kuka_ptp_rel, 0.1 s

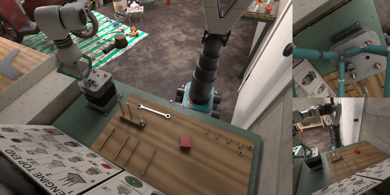R joints 72 76 -62 99 86 -98 -89, 523 -535 149, 0 0 -100, -36 93 0, 16, tips 0 -12 166, 14 7 167, -14 8 167. Torso joints 317. Base. Camera 905 -74 662, -57 -25 -78, -32 94 -7

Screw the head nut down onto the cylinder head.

PTP_REL {A1 -0.12, A2 -0.02, A3 0.14, A4 -0.02, A5 0.01, A6 0.00, A7 -0.83}
GRIP(17.5)
SET_thumb({thumb_x 0.0, thumb_y -1.1, thumb_z 0.6})
SET_index({index_x 0.4, index_y 1.1, index_z 0.1})
